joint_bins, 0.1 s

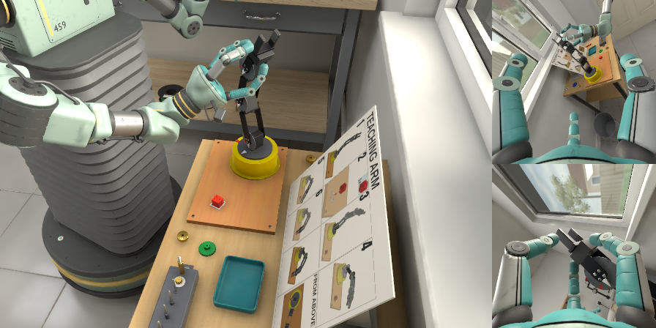R joints 86 25 -121 101 -49 -83 30, 586 29 339, 56 63 53, -13 70 -70, 54, tips 0 -35 147, 30 18 147, -30 18 147. L joints 6 38 63 135 -101 116 -154, 307 332 356, 63 -75 -18, -77 -60 -20, 142, tips 0 82 147, 71 -41 147, -71 -41 147. Torso joints 300. Base. Camera 941 -608 731, -36 63 -69, 87 50 0

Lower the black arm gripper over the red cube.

128 128 128 128 128 128 128 63 128 126 128 130 129 128 126 129 128 128 128 128 128 128 128 128 255 128 128 128 128 128 128 128 128 128 128 128 128 128
